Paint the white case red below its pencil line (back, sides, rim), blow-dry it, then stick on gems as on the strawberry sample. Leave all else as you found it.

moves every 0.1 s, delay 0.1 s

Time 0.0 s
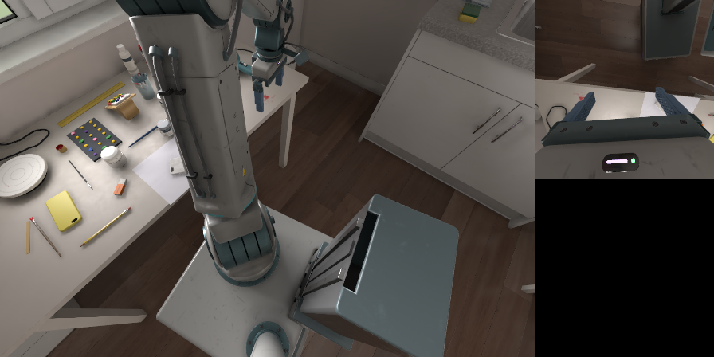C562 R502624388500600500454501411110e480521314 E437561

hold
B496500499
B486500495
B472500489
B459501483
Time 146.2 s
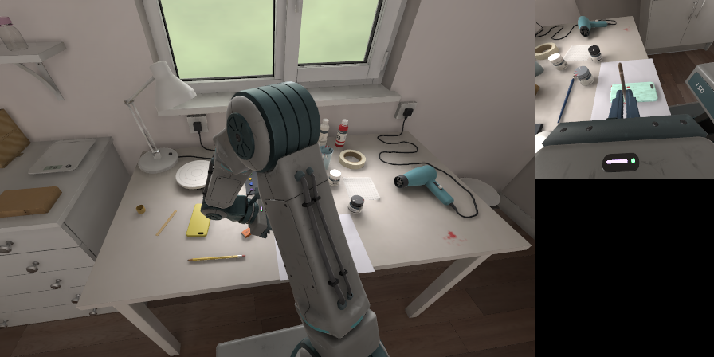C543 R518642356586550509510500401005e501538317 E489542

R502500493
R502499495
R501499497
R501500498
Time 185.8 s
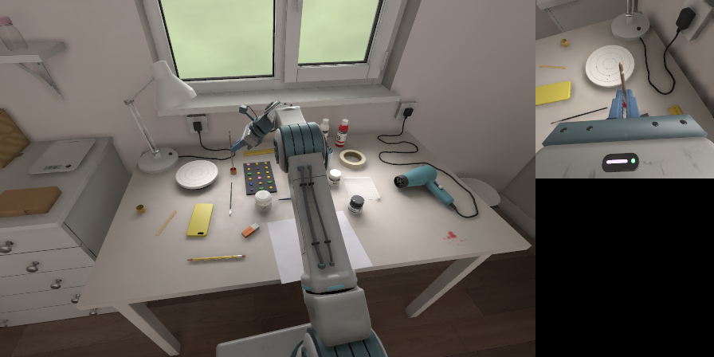C543 R465637443428569509513500599005e516572354 E489542

R500509500
R500508500
R500505500
hold
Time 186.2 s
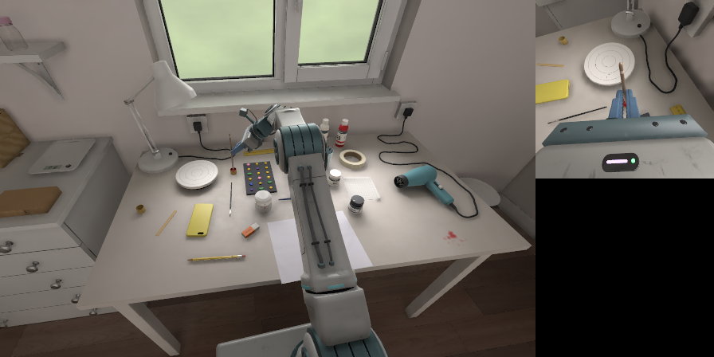C543 R465640443428569509512500599005e516573354 E489542

hold
hold
hold
hold
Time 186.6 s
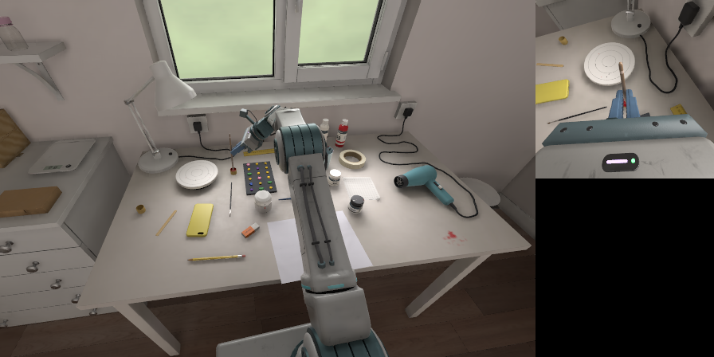C543 R465640443428569509512500599005e516573354 E489542

R500497500
R501492500
R501483500
R503477497500499499500
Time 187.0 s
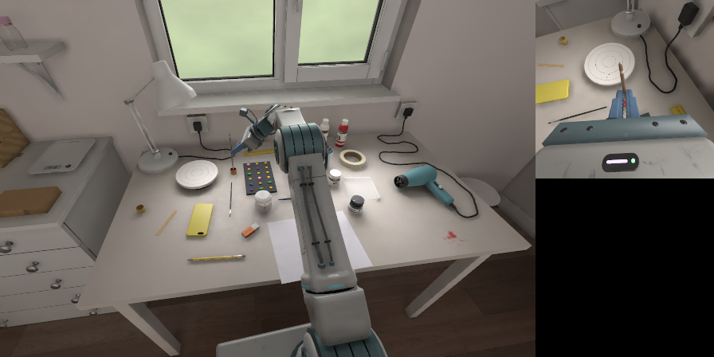C543 R466639443428569509513500599005e516572354 E489542

R509478488500499496500
R517482477499499494500
R525487466499499492500
R531491460499498490500
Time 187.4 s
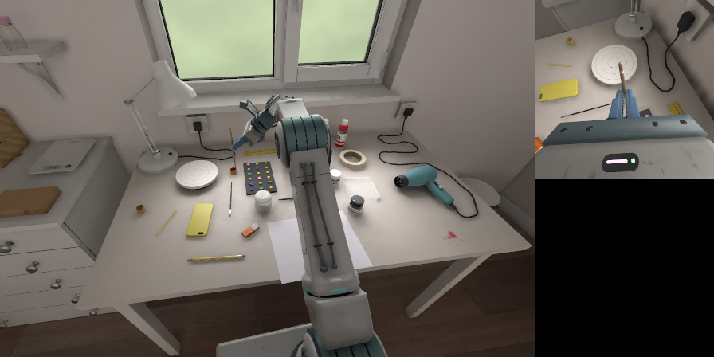C543 R469630438431572508512500599005e517564349 E489542

R533491457499498489500
R533492457498498489500
R533492457498498489500
R533493458498498488500
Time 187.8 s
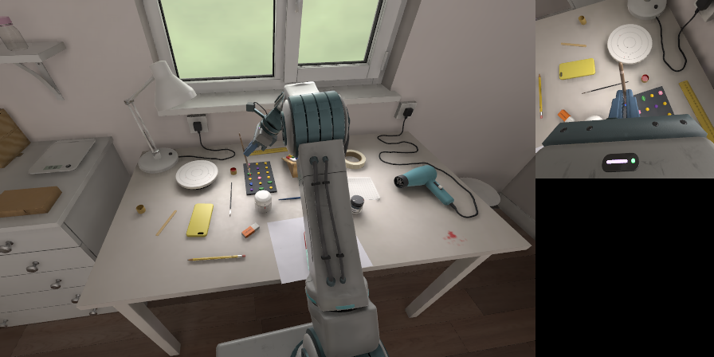C543 R482627421442581506510499600005e519548335 E489542

R533493457499498488500
R534496457499498488500
R534502457499498489500
R534509458499499489500
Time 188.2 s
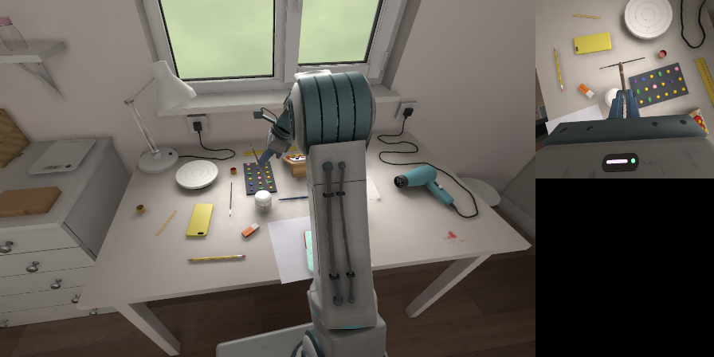C543 R498624401458591504507499600005e521534317 E489542

R534513458499499489500
R533514458499498488500
R533514458499498488500
R533514458499498489500
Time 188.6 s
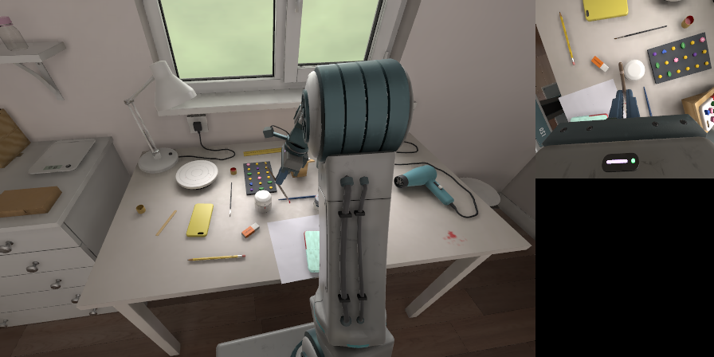C543 R512629383473596502505499600005e523528305 E489542

R534514458499499489500
R534514458499499489500
R534514458499498489500
R534513458499498489500
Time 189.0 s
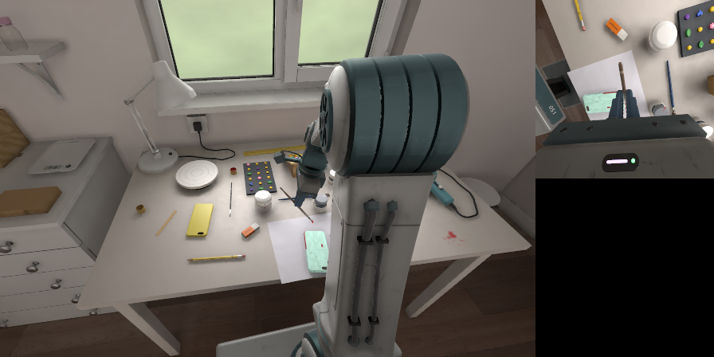C543 R526635366488599501503499600005e526524294 E489542

R533513459499499488500
R531512461500499489500
R525510469500499491500
R517507479500499494500
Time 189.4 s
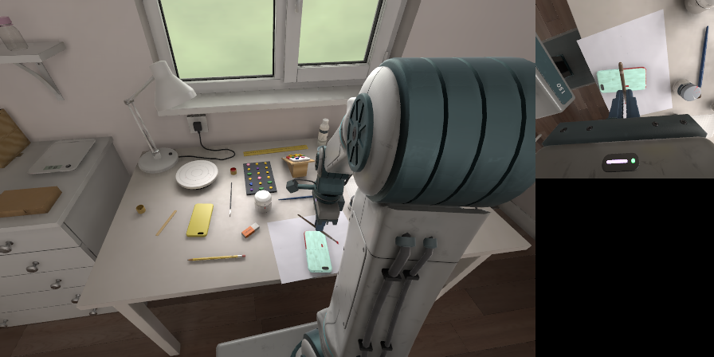C543 R538640351501600500501500600005e529522286 E489542

R508503490
R503501496
hold
hold
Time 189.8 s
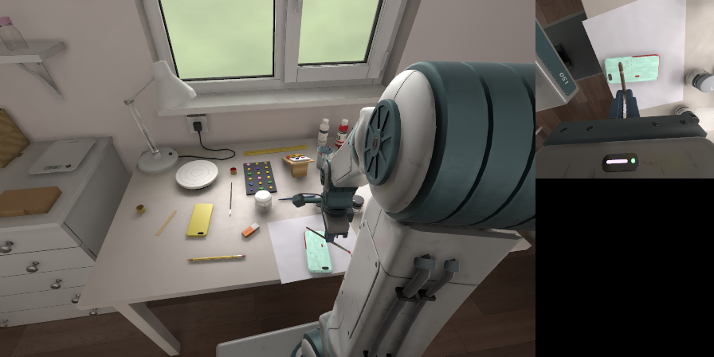C543 R543642345507600501500499600005e530522282 E489542

hold
hold
hold
R495503506500501496509
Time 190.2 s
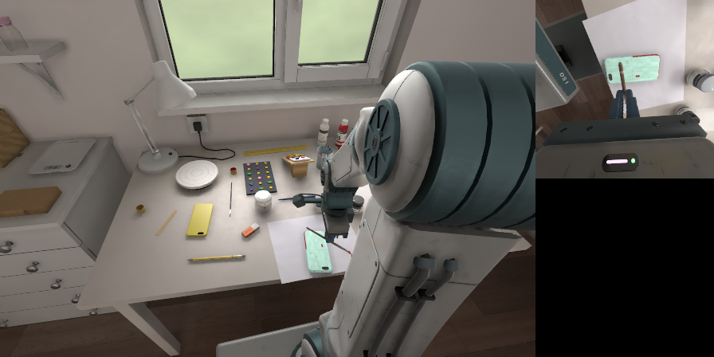C543 R543642345507600500500500600005e530522282 E489542

R490506513500502492500
R482511522499502487500
R477514527499503483509
R474517530499504481500
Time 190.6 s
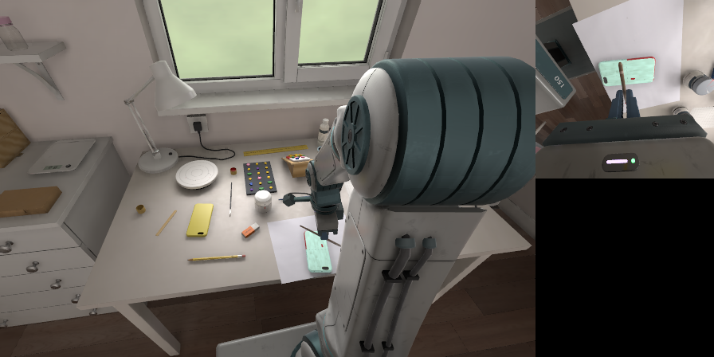C543 R539644350517599500502500600006e526523289 E489542

R474517530500504481509e450522543
R475518529500503482500e447527540
R477519526500503483500e451529535
R485517517500502489500
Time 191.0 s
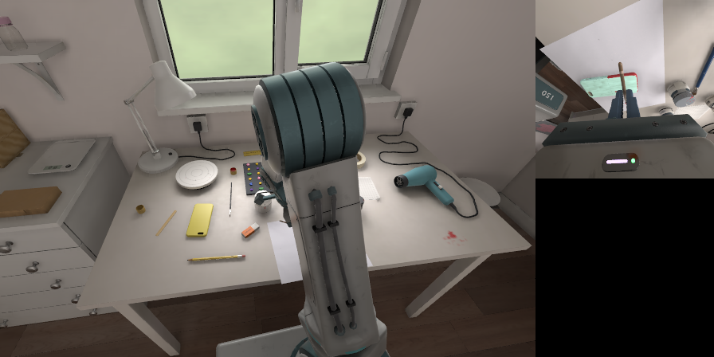C543 R528652362543590497508500600006e507532307 E489542

R493513509500501495500
R498508503
R499505501500500501500
R500503499500500503500
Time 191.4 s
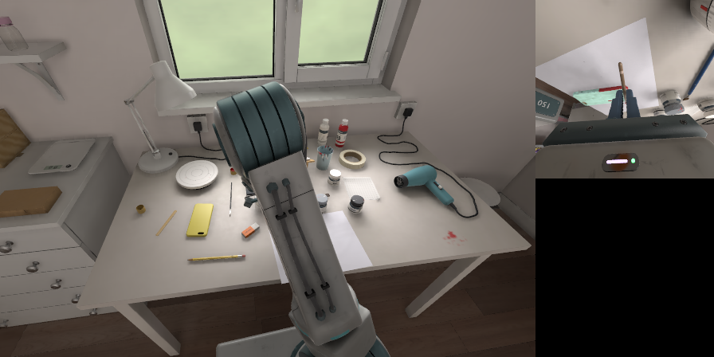C543 R523657367552585495510499600006e497539315 E489542

R500501499500500503500
R495501499500499502500
R490501498500497502500
R485500496500495502500
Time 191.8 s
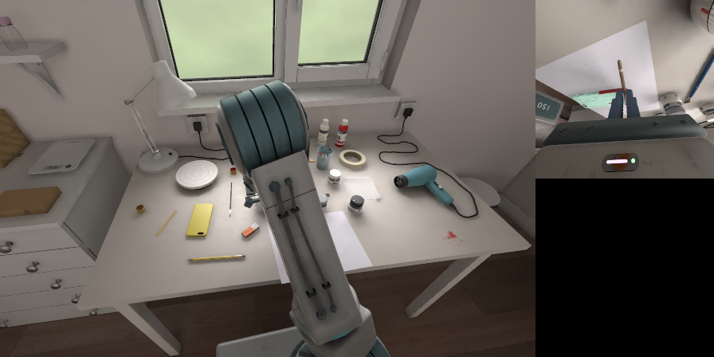C543 R523658367549587496509500600006e498538315 E489542

R483499495500495502500
R481500495500495501500
R481500495500495501500
R481500495500494502500
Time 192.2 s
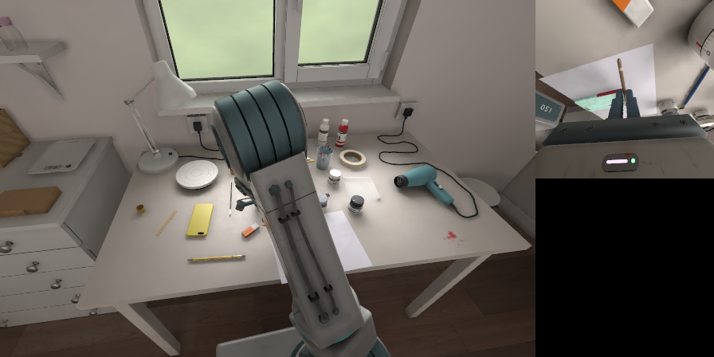C543 R516658365548588499502500600006e497537312 E489542

R482500495500494502500
R484500496500495502500
R486500496500496501500
R488500497500496501500
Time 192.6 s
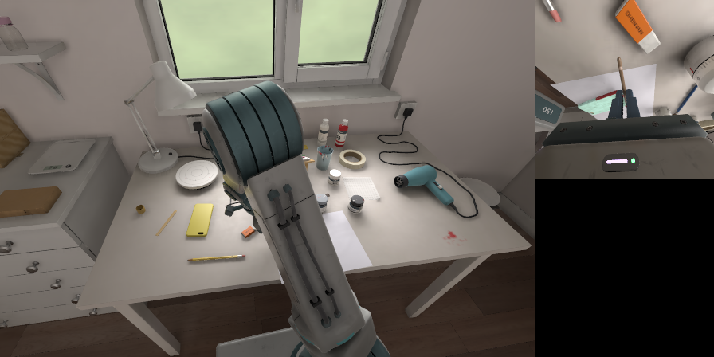C543 R508658363545589503494500600006e495536309 E489542

R490500497500497501500
R494497499500498501500
R500494500
R514493504500504500500
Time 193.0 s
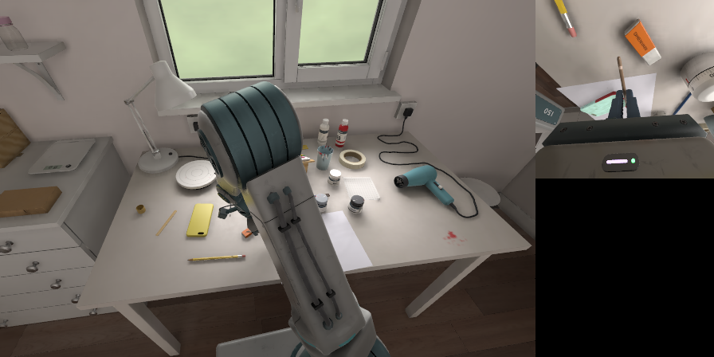C543 R504658362544590505490500599006e495536308 E489542

R528495508500509500500
R536499514499511500500
R536501516500510500500
R527504512500508500500
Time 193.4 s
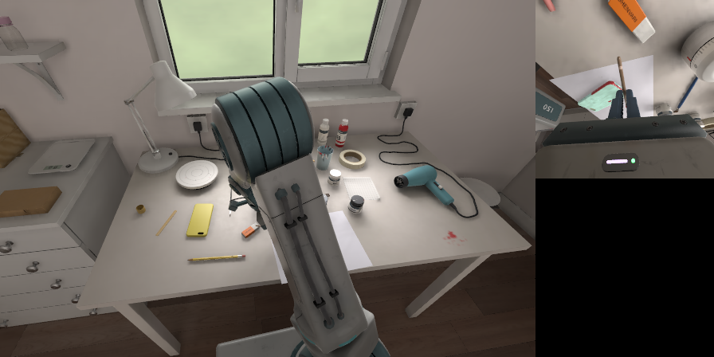C543 R513656365544590500499500600006e499536310 E489542

R516504506500505500500
R507505502500502500500
R501504500500500501500
R496503498501499502500
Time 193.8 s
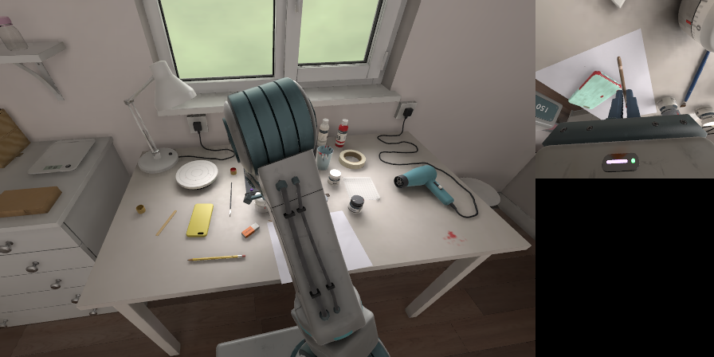C543 R522658369544590497508500600006e500537315 E489542

R491501498501497502500
R487500497500496501500
R484500496500496501500
R483500496500496502500
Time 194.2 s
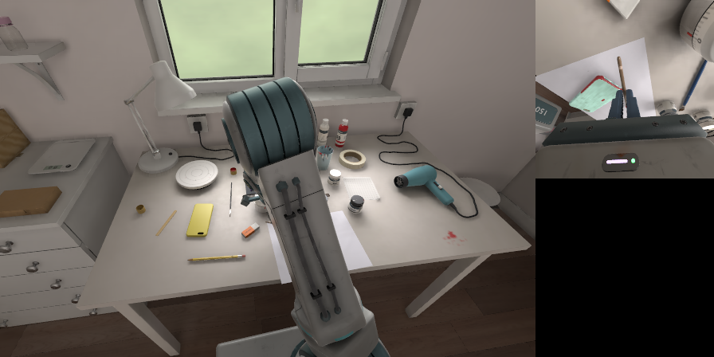C543 R518659368542591499503500600006e499537313 E489542

R484500496500495502500
R484500496499495502500
R484500496500495502500
R486500496500496502500
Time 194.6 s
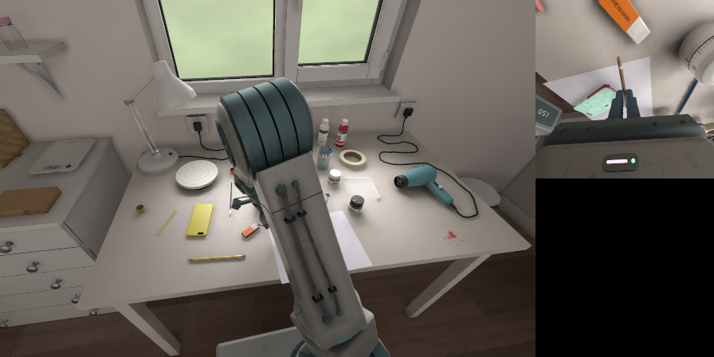C543 R511659366540592501497500600006e499536311 E489542

R488500496500496501500
R490500497500497501500
R492499498500497501500
R495497499
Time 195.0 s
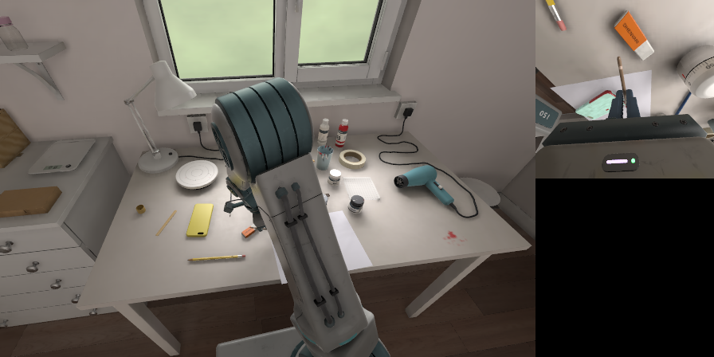C543 R506659365538592503492500600006e498535310 E489542

R497493500
R499488500
R500485500
R501489500
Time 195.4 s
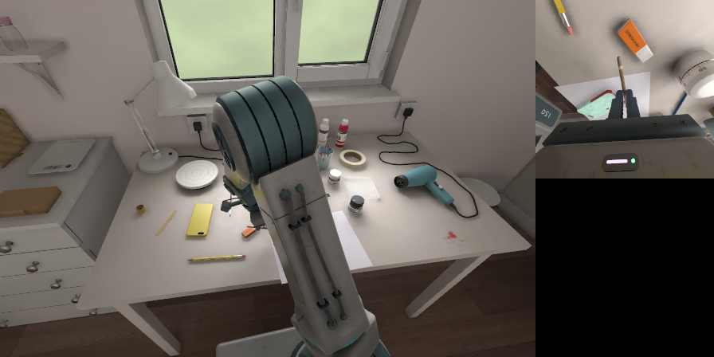C543 R505656364537593504490500600006e499534308 E489542

R500496500
hold
hold
R497494506500500504490
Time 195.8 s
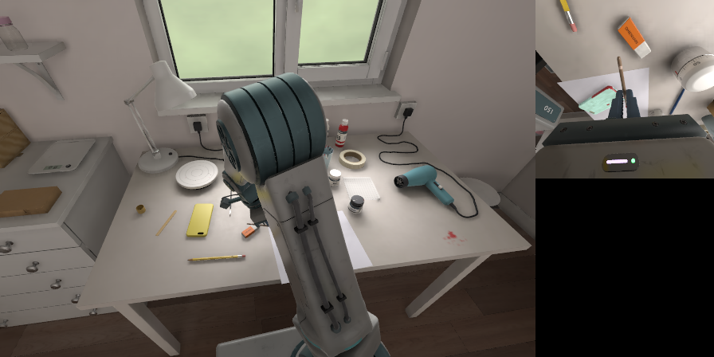C543 R505653364537593504490500600006e501533306 E489542

R492488513499501509500
R486478523498503515500
R480472530498504520500
R478467535499504522500
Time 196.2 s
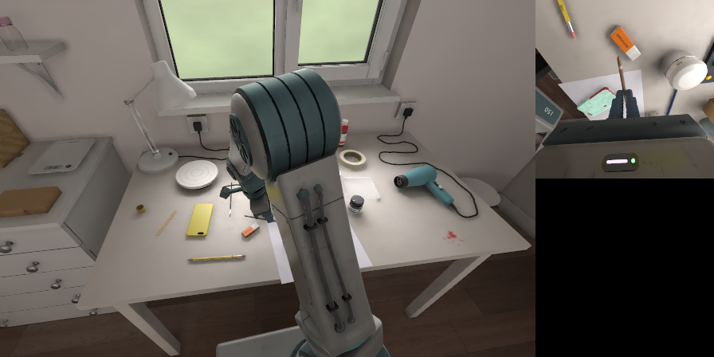C543 R500647371523597501493500600005e508531307 E489542

R478466535499503523500
R477467536499503524500
R476469538500504525500
R474474542500505527500
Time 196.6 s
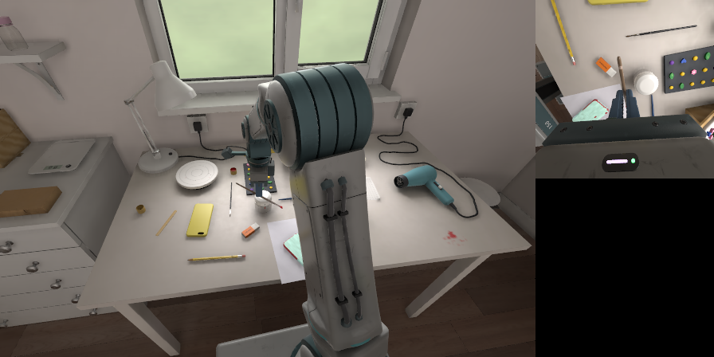C543 R491633386490599500498500600005e515532312 E489542

R472480546500505530500
R470490549501505532500
R470498550502505533500
R470506551502505532500e524533546
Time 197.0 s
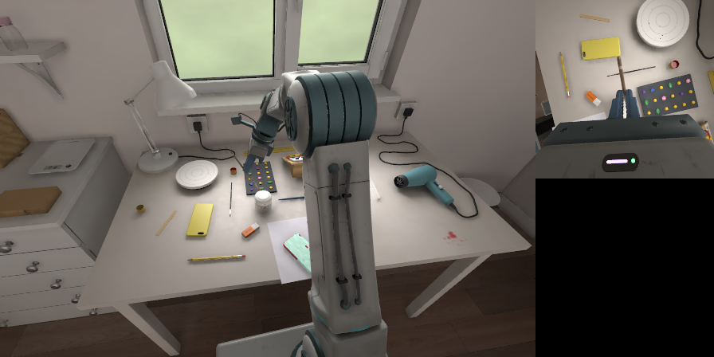C543 R481625403455589502504500600005e520537322 E489542

R472511549502506531500
R479511540502505525500
R486508527502504518500
R492505513502502509500
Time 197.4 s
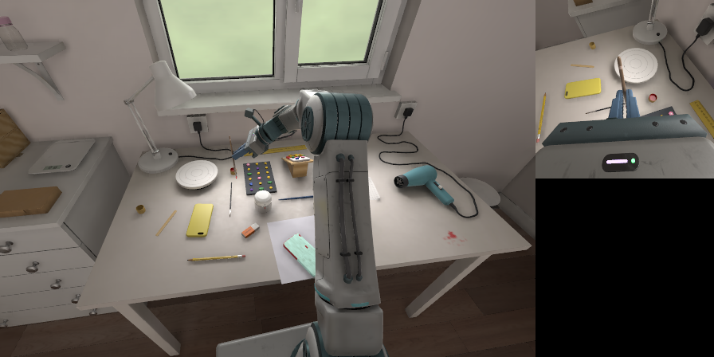C543 R470628422423563508511500599005e528551340 E489542

hold
hold
R500501499499500500500
hold
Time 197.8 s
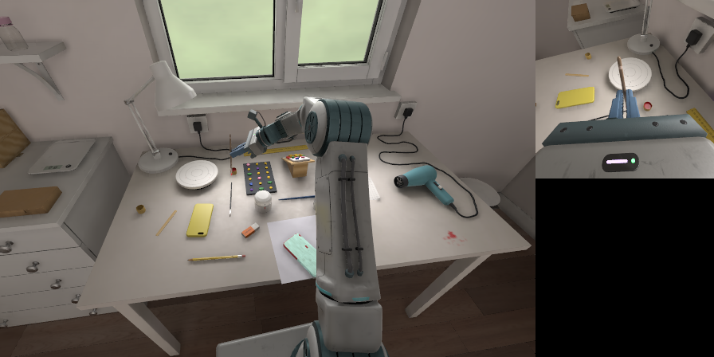C543 R468629426418556511512499599005e530555343 E489542

hold
hold
hold
hold
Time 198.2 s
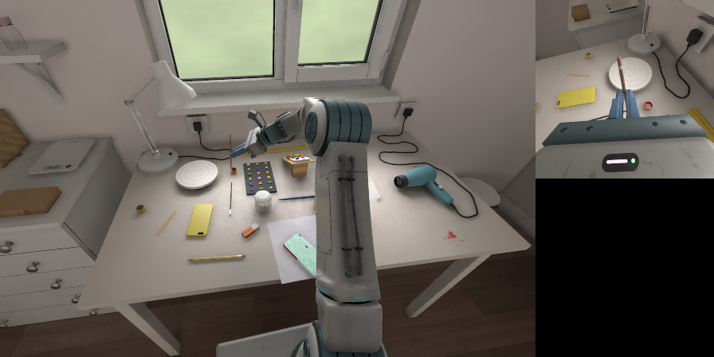C543 R468630426418556510512500599005e530555343 E489542

R499500500
hold
R499501499
hold
